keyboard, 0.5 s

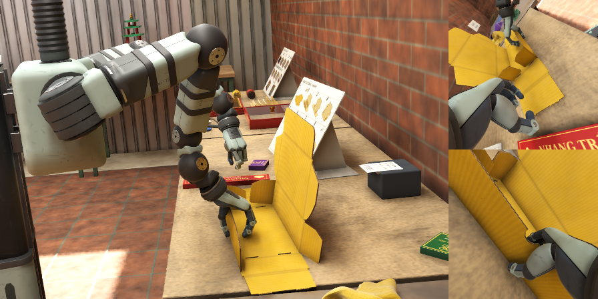R -7 522 1235, -2 100 0, 98 2 20, 30, tips 12 16 104, 16 62 105, 3 56 105, -10 52 102. L -2 464 1579, 2 100 9, -34 -7 94, 18, tips 14 -17 91, 14 -59 92, 5 -36 63, -8 -34 56. Base. Camera 537, -2 25 97, 100 7 0

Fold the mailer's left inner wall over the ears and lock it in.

R> x4 L> d8 f17 s1 k8 q11 l3 x3 index 0 1 0 middle 0 -1 0 ring 0 0 -1
